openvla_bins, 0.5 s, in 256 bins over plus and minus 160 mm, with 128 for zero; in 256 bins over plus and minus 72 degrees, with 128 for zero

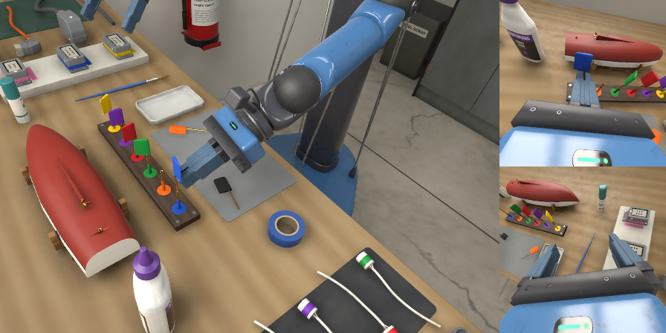R -296 -308 775, -38 93 -4, -90 -35 25, 94. L -101 16 583, -79 62 -3, -53 -64 56, 2. Camera 523, 8 -69 -71

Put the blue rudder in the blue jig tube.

128 128 128 128 128 128 255 127 136 136 128 128 128 0
